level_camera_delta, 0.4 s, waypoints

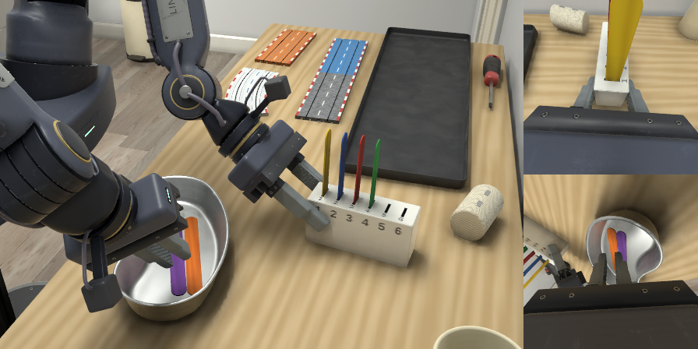R -101 437 518, 36 80 48, -89 45 -8, 12. L 79 453 621, 75 56 -35, -42 0 -91, 44. Camera 494, 0 54 84, 100 0 0

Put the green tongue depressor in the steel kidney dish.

R536463500485465465500 L500500500500500500490
